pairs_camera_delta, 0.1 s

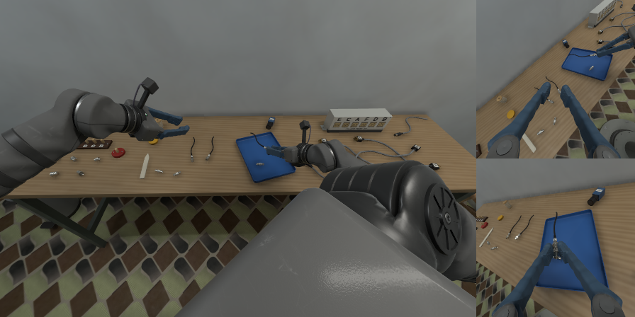R 134 -33 748, -50 -11 86, 86 -20 47, 9. L -179 -103 584, 42 -8 90, 61 76 -22, 23. Camera 644, 0 -66 -75

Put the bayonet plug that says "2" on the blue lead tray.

R: position x=+22 y=+23 z=+27 rotation rx=+9.0 ry=-1.2 rz=-8.2 grip=-9 | L: position x=+0 y=+0 z=+0
